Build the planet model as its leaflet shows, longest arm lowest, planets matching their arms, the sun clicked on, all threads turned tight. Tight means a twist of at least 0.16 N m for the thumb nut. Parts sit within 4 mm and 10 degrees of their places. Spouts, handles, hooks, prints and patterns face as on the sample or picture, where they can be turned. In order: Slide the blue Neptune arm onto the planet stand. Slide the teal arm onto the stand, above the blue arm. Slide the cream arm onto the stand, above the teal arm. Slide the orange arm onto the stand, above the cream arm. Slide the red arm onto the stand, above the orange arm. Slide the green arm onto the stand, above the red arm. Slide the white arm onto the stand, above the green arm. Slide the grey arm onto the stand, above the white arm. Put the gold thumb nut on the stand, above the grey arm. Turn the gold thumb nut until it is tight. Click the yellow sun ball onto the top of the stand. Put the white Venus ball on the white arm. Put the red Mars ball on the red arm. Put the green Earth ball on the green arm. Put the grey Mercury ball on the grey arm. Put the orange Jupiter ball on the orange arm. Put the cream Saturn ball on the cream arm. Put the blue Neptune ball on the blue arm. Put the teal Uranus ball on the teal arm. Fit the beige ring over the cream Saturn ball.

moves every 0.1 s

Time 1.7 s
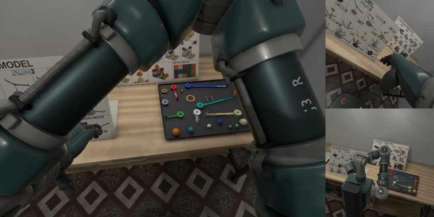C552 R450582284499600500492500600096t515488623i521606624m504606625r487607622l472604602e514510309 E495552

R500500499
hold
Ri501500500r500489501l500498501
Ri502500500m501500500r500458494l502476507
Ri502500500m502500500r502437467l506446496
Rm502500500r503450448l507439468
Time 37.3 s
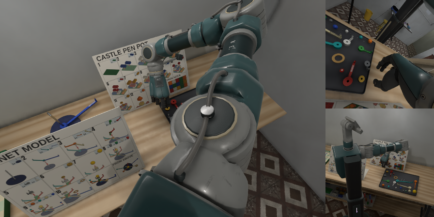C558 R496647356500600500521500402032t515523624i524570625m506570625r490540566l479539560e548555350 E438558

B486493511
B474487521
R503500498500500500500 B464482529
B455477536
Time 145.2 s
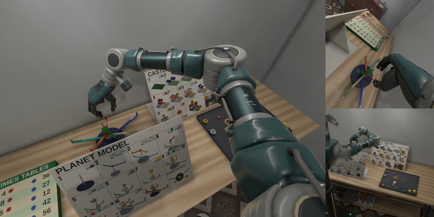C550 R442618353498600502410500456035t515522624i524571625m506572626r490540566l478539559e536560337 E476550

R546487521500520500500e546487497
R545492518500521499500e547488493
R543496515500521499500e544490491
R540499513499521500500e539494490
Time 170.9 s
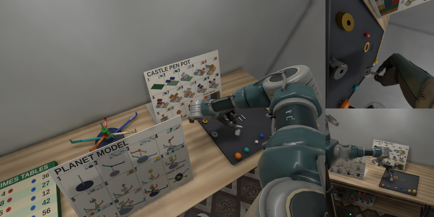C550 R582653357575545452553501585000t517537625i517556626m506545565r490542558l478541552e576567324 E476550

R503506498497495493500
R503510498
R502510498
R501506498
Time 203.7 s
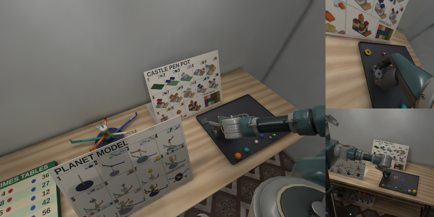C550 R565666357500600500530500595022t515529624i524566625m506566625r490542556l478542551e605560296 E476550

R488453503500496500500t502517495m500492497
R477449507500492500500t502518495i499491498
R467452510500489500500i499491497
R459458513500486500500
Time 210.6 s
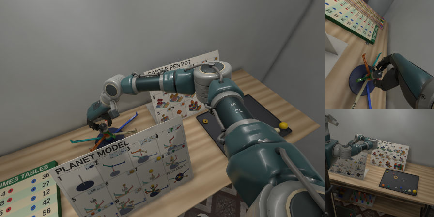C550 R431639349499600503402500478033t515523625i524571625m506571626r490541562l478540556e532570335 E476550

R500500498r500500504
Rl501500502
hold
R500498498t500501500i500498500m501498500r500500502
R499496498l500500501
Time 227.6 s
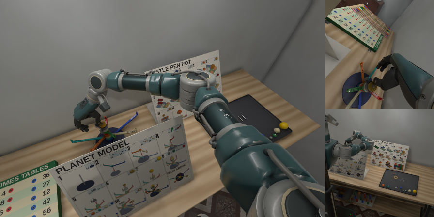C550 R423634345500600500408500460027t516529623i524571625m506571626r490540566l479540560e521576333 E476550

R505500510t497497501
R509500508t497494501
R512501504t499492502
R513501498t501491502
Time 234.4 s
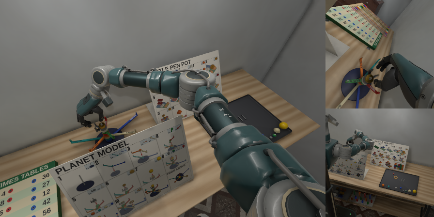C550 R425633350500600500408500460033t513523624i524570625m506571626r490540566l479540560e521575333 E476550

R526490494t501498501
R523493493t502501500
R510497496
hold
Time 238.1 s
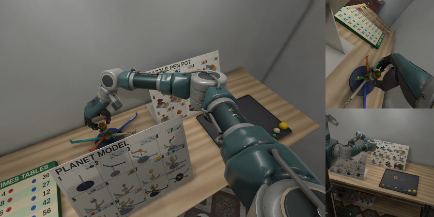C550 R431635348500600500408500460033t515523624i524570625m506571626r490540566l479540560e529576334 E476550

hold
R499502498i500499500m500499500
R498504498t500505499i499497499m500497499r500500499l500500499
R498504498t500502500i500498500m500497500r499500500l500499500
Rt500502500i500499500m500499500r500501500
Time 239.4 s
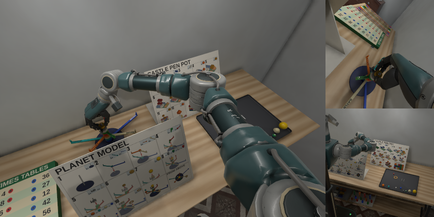C550 R431637348500600500408500460016t517532623i525561624m505564624r490540561l479540555e528577333 E476550

Rr500500497l500500498
Rt503537481i496483493m500479490l500500498
Rt502534484i496486495m500482492r500501497l500500498
Rt501529488i497489496m501485494l500501498
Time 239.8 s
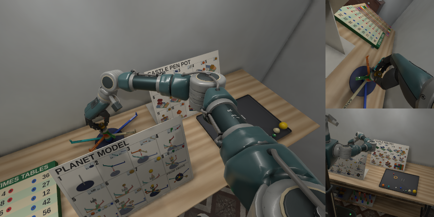C550 R431637348500600500408500460016t517532623i524561624m504564625r491541558l479540553e528577334 E476550

Rt500524491i498491497m502488495
Rt500522492i498492497m501489495r499501499l500501499
R499501499500503500500t500520493i498493498m500490496l500501499
R499502499500516500500t499518494i498494498r499501499
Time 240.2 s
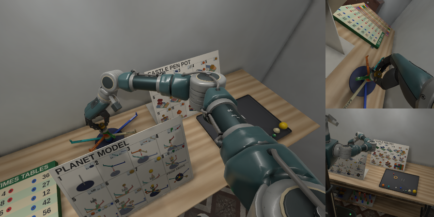C550 R431637348500600500407500463017t516530624i524562625m506564625r490542557l478542551e528577334 E476550

R499502500500531500500t499520493r500502499
R500502500501539500500t500523491i498492497m500488495
R500502500501540500500t501527489i498490496m500486494e514498501
R499502499500539500500t502532486i497487495m499483492e510518495
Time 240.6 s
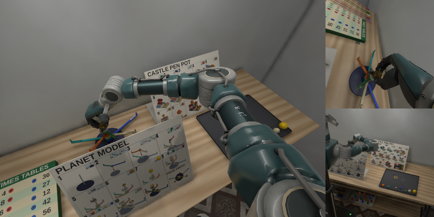C550 R431637348500600500401500512017t516531624i524561624m507564625r490543556l478542551e535574335 E476550

R499501499500543500500t502533485i497486495e504541487
R500501500501548499500t502534484m499482492e496543485
R500501500501552499500t502533485
R500501500502552499500t501532486m500483492
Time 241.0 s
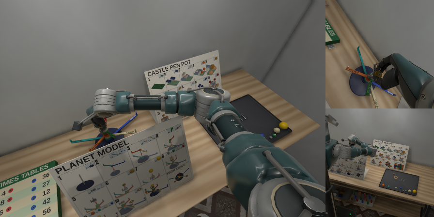C550 R431637348500600499428500569016t516532623i523562624m506564625r490543556l478542551e534588330 E476550

R501500501501538500500t501530487i498487495m500483493
R501500500501519500500t501528488i498488496m500484493
Rt501526490i498490497m500485494
Rt501524491i498491497m499486494
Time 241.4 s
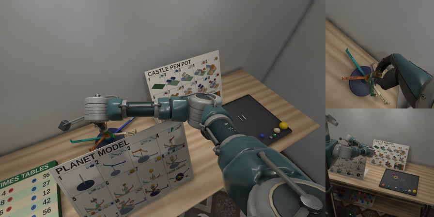C550 R431637348499600500447500585017t516531624i524562625m506564625r490543556l478542551e529591328 E476550

Rt500523491m499487494
Rt500514496i499494498m500492497
Rt500502500i500499500m501498500
R501501500t500499500i500501500m501501500
Rt500499500i500502500m500501500
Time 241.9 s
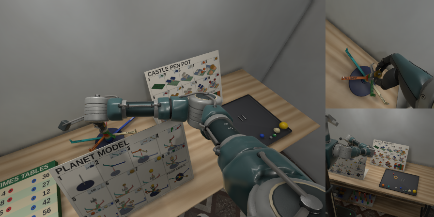C550 R431637348499600500447500585021t516529624i524563625m507566625r490543556l478542551e529591328 E476550

Rt500499500i500502500m500502500
Rt499499500i500502500m500503500
Rt499494500i499506500m500505500r500498502l500499502
Rt499494500i499507500m500503500r500499504l501498503
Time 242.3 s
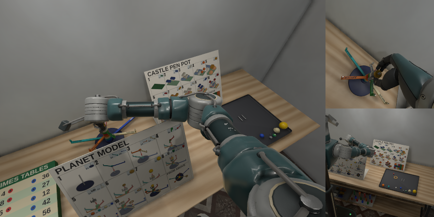C550 R431637348500600500447500585029t515525624i524568625m506570625r490542557l478541552e529591328 E476550

Ri500504500m500502500r500498507l501498505
Rt500499500l500499503
R499499498r500500504
R499498498r500500502l500500502
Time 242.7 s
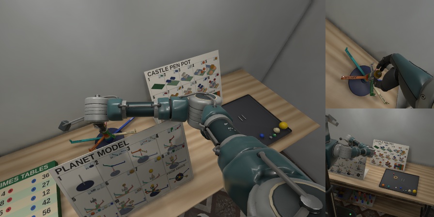C550 R431637348500600500447500585033t515523624i524571625m506571625r490541563l478540556e529591328 E476550

R499497499r500500502
hold
Rr500500502l500500502
Rr500499501
hold
Rl501500501
hold
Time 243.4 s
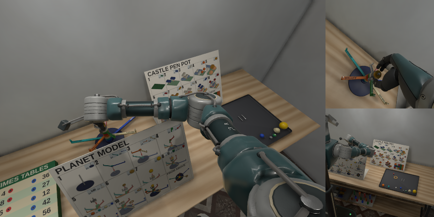C550 R431636348500600500447500585033t515523624i524571625m506571625r490540566l479539559e528591328 E476550

hold
Re500487506
Re499475511
R500499499e498466514
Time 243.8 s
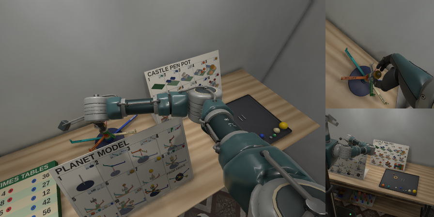C550 R431636348500600500447500585033t515523624i524571625m506571625r490540566l479539560e528587330 E476550

Re497466512
R500499499e495465511
Re494465509
R500500499e491465507
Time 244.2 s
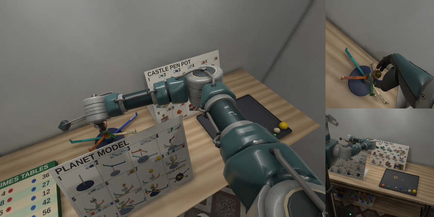C550 R431636348500600500447499585033t515523624i524571625m506571625r490540566l479539560e527573334 E476550

R500499499e494471505
Re495486502
hold
hold
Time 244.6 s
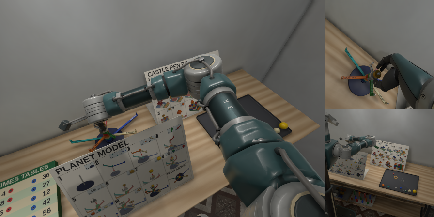C550 R431637348500600500447500585033t515523624i524571625m506571625r490540566l479539560e525566336 E476550

R500500499
hold
R500500499500502500500
R499499499500510500500
R499499498500517500500
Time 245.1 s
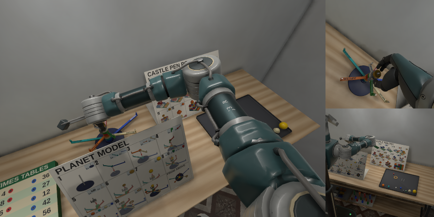C550 R431636348499600500454500589033t515523624i524571625m506571625r490540566l479539560e524566335 E476550

R499499498501518500500
R500500498501515499500e488501498
R500500499500511499500
R499499499500507500500
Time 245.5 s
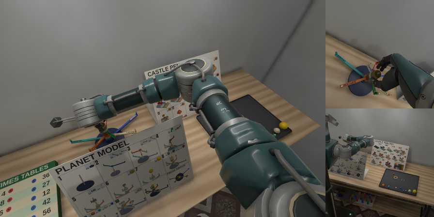C550 R431636348500600500472500596033t515523624i524571625m506571625r490540566l479539560e519567335 E476550

R499500499500504500500
hold
hold
R500499499500496500500
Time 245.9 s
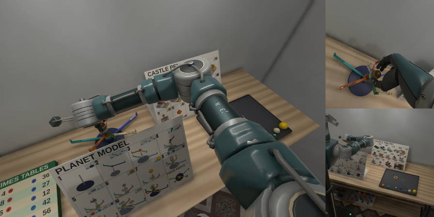C550 R431636348500600500474500597033t515523624i524571625m506571625r490540566l479539560e518568334 E476550

R500500499500480500500
R500500499500463500500e526492505
R501500498500452500500
R501499498499450500500e527485504
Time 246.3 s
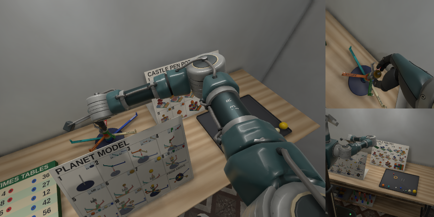C550 R431637348501600500431500572033t515523624i524571625m506571625r490540566l479539560e527565336 E476550

R500500498499454500500
R499499499499460501500e507479502
R499500499499465501500
R499498500500468501500
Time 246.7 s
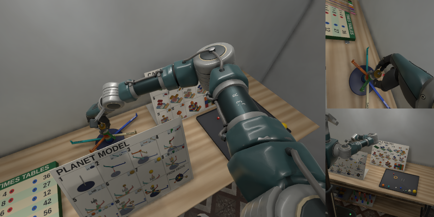C550 R431638348501600500404501527033t515523624i524571625m506571625r490540566l479539560e531559337 E476550

R500500499500469501500
R499499499500469501500
R499500498500467500500e501537496
R499499497500463500500e492547494
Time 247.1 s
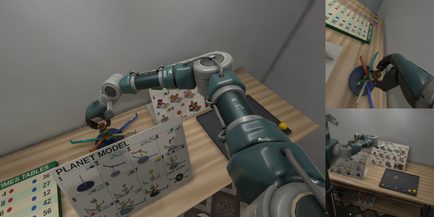C550 R431637348500600501401500484033t515523624i524571625m506571625r490540566l479539560e531564336 E476550

R500500497499464500500
R499498498499477501500
R498500498500491500500
R499500498
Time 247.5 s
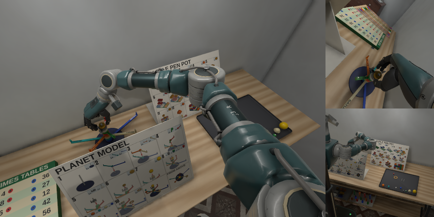C550 R431636347500600500409500458033t515523624i524571625m506571625r490540566l479539560e527573334 E476550

hold
hold
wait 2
R501500499t500503500i500497500m500496500
R501499500t500505499i499498500m500497499
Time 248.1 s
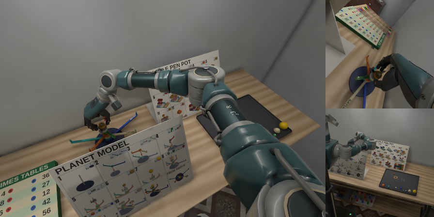C550 R431636348500600500409500458030t515524624i524570625m506569625r490540566l479539560e527573334 E476550

R501499500t502519495i499492498m499491497r500501498l500500498
Rt500500501i500500501m500499500r500501500l500499500
Rt501512497i499494499m500493498r500500499l500500499
Rt502522492i499489497m500488496r500500497l500500497
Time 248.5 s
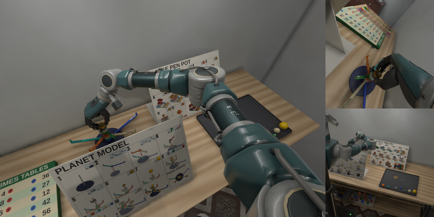C550 R431636348500600500409500458020t516530623i523565625m506565624r490540565l479539559e527573334 E476550

R500500498t501517494i499492498m500492497l501500497
Rt501518494m499492497r500500497l501501497
Rt502524490i498490497m499488495r500500497l501501498
Rt502526489i499489496m499487494l500500498
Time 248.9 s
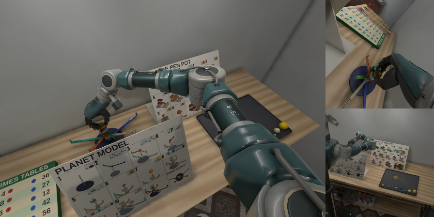C550 R431636348500600500409500458018t516532623i523565625m505564624r490540561l479540555e528573334 E476550

Rt503530487i498485495m500483493r500500497l500500498
Rt503532486i498484495m500482493l500500498
Rt503533485i498483495r500501497l500501498
Rt503534484i498483494m500482492
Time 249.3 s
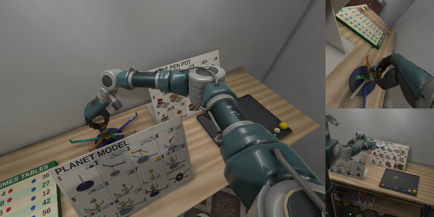C550 R431636348500600500409500458017t516531623i523563625m505563625r491541557l479540552e528573334 E476550

Ri498484494l500501499
R500502498t503532486i498486495m500483493r499501499l500501499
R500504498500502500500
R500505499501514500500
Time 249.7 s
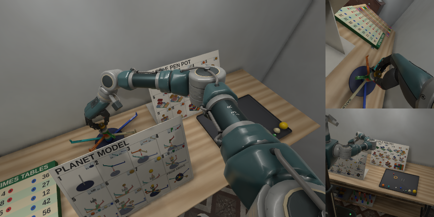C550 R431637348499600500408499460017t515531623i524563625m507564625r490542556l478542551e528573335 E476550

R500505499501528499500t503529488i498488496m499485494r500501499e515487503
R500505499500534499500t503528489i498489497m498486494e514482504
R500505500500523500500t504526490i498490497e507486503
Rt504525490r500501500
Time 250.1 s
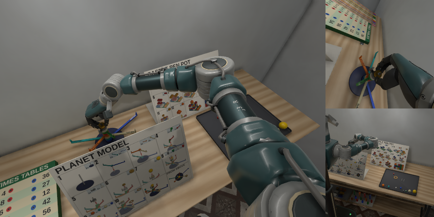C550 R430637349499600500400499494017t514531623i524563625m505563625r490543556l478542551e532567336 E476550

R500504500500502499500t504524491i498491497m500488495
hold
Rt504527489i498489496m500487494
Rt504529488i498488496m500486494
R501504499500508500500t504530488
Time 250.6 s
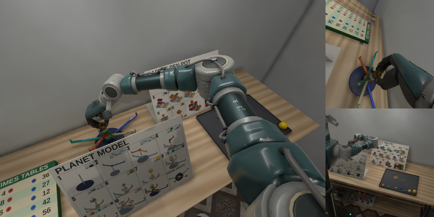C550 R430637348500600500400500495017t515531623i524563625m505563624r490543556l478542551e532566336 E476550

R501504499500521499500t504531487i498487496m500485494e507504499
R501504498501531499500m500485493e510516497
R500504499501528499500t504530487e507521496
R500504500501516500500
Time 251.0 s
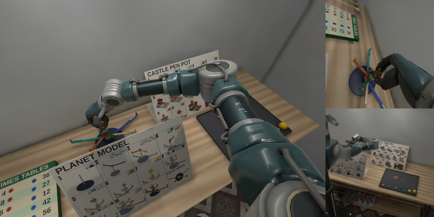C550 R431637348499600500404499526017t513531623i524563625m506564625r490543556l478542551e535570336 E476550

Rt506528488i497489496m499485493
hold
Rt506527489i498490496m500486494
R501504500500504499500t506529488i498489496m500486494
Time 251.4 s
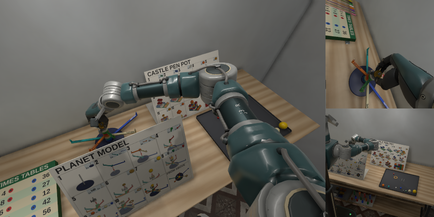C550 R431637348499600500405499531017t514531623i523563624m505563624r490543556l478542551e535571336 E476550

R500504499500519499500t506531487i498487496m500485494e500524494
R500504499500535499500t506532486m499484493e497538489
R501503500500532500500
R501503501501517500500
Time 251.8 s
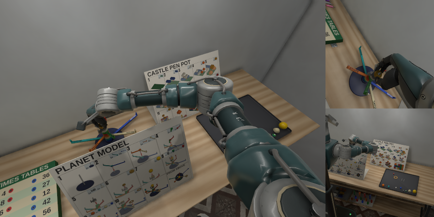C550 R431637348499600500420499560017t513531623i524562625m505563625r490543556l478542551e534581333 E476550

R501503501t508530487
Rt509529488i498489496m501485493
Rt509528489m501485494
R501503500500510499500t509527489i497490496m500486494
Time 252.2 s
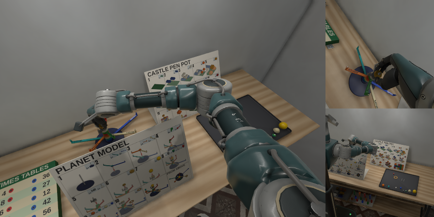C550 R431637348499600500422499563017t513531623i524562625m506564625r490543556l478542551e534581333 E476550

R501504500500529499500
R501503500500537499500t508526490i497490497
R501503500501526499500t510528488i498489496
Rt512530487i498486495m500486494
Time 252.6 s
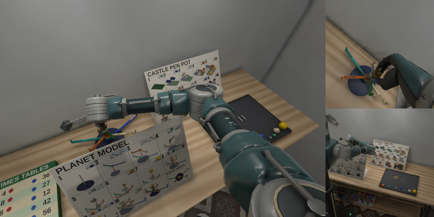C550 R431637348499600500449500586016t511532623i523564625m505561624r490543556l478542551e529585331 E476550

Rt512529488m500488495
hold
Rt510524491i498488496m500490496
R499502499499498500500t504509498i499495499m500496499
R499502499499496500500t500499500i500501500m500501500
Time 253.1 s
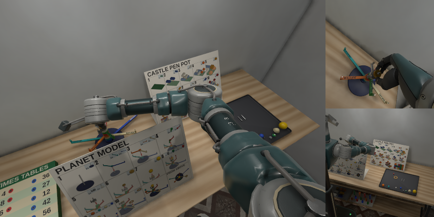C550 R431637348500600500449499586016t511532623i524564625m506561624r490543556l478542551e528585331 E476550

R499501498t500499500
R499500498t500499500i500502500m500502500
R499498498t501499500i500502500m500503501
Rt501495500i500505500m500506501r500499501l500500501
